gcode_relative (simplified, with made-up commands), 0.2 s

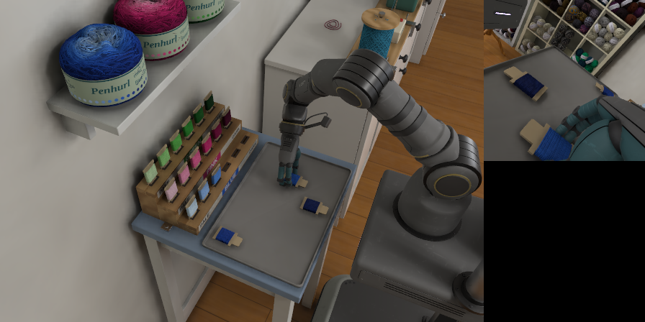R 389 -29 17, -18 5 -98, 5 100 4, 31, tips 13 18 104, 18 61 105, 3 62 105. Base. Camera 184 726 922, 28 -61 -74, -91 -42 0

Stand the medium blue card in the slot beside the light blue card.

G91 G1 X1.2 Y0.0 Z9.4 A-0.4 B-3.6 C0.0 S15.0
M100 (thumb) 0.0 3.1 -0.1
M100 (index) 0.0 -2.1 0.0
M100 (middle) 0.0 -1.9 -0.1
